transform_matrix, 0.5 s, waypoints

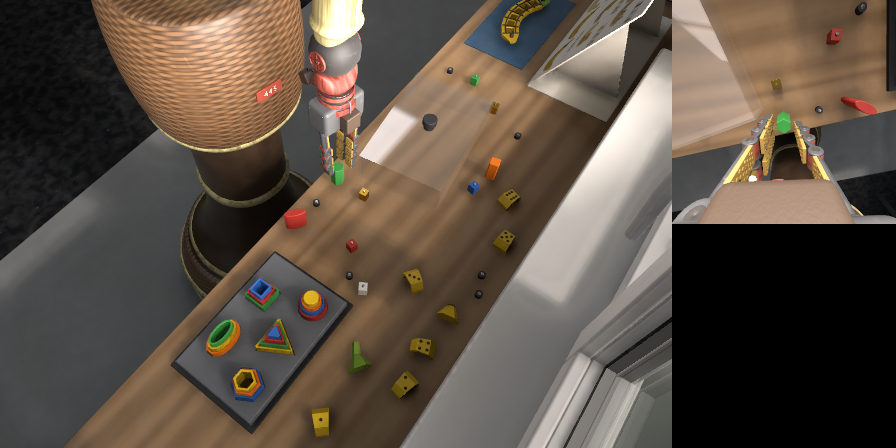R 358 32 829, 0 -1 -100, -2 -100 1, 32. Base. Camera 859 -409 1684, -39 34 -85, 68 74 -2
matrix: 1.000 -0.015 -0.003 0.358 -0.015 -1.000 -0.005 0.032 -0.003 0.005 -1.000 0.829; gripper: 0.032
base: 0.000 0.000 0.000

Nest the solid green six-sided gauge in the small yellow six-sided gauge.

matrix: 1.000 -0.015 -0.001 0.359 -0.015 -1.000 -0.005 0.032 -0.001 0.005 -1.000 0.819
